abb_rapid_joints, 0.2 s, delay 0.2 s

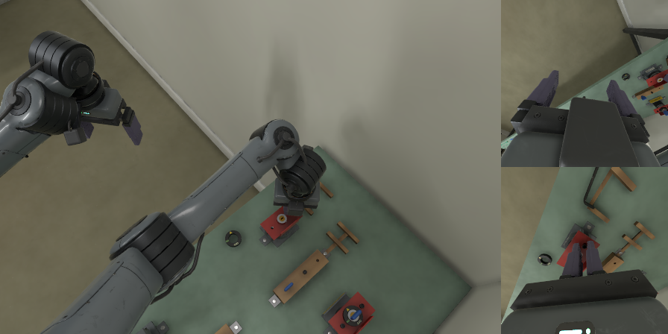R joints 38 -3 45 58 81 -62 59, 473 -462 95, 0 0 -100, 7 -100 0, 14. L joints 33 -16 -38 78 23 -115 19, 504 -73 294, 0 0 -100, 0 -100 0, 94. Torso joints 602. Base. Camera 175 -411 910, 43 7 -90, 16 -99 0
T_ROB_R: MoveAbsJ [38.1,-2.9,45.2,57.6,80.6,-61.6,59.5], vmax, fine, tool0;
T_ROB_R: g_MoveTo 13.6;
T_ROB_L: MoveAbsJ [33.2,-15.8,-38.2,77.6,22.6,-114.6,19.2], vmax, fine, tool0;
T_ROB_L: g_MoveTo 94.0;
Set_torso [601.5];
Set_base [0.0,0.0,0.0];

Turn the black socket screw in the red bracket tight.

T_ROB_R: MoveAbsJ [27.3,3.5,24.6,61.1,72.8,-81.4,26.7], vmax, fine, tool0;
T_ROB_L: MoveAbsJ [33.1,-15.8,-38.3,77.6,22.6,-114.5,19.3], vmax, fine, tool0;
Set_base [0.3,0.0,0.0];
